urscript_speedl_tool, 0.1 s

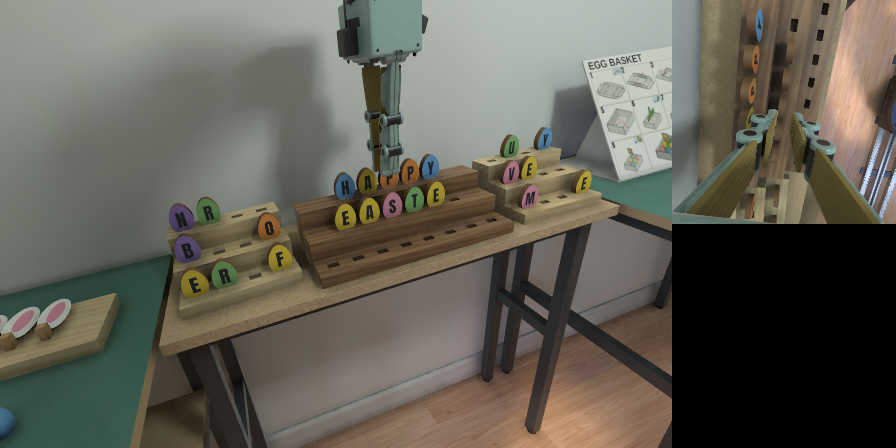R 67 172 579, 1 100 1, 33 0 -94, 21. Base. Camera 1144, -5 44 89, 99 11 0

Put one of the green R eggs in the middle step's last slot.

speedl(in_tool([-0.229, 0.008, -0.009, 0.02, -0.01, -0.04]), a=5)
rq_move(225)
set_base([0.000, 0.000, 0.00])
